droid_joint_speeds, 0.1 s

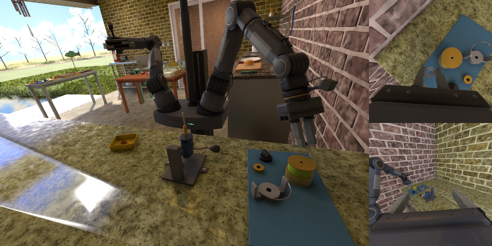R joints -6 -40 -20 118 49 67 95, 283 -215 392, 62 78 -9, 79 -62 5, 110. L joints 4 21 -40 91 -1 32 -3, 466 549 82, 36 27 -89, 61 -79 0, 26. Torso joints 576. Base. Camera 968 417 385, -80 -40 -45, -40 91 -11

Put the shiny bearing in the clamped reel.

[0.00, 0.00, 0.00, 0.00, 0.00, 0.00, 0.00, 0.00, -0.25, -0.33, 0.00, -0.34, -0.26, 0.67, -0.08, 1.00, 0.000, 0.000, 0.000, 0.00]
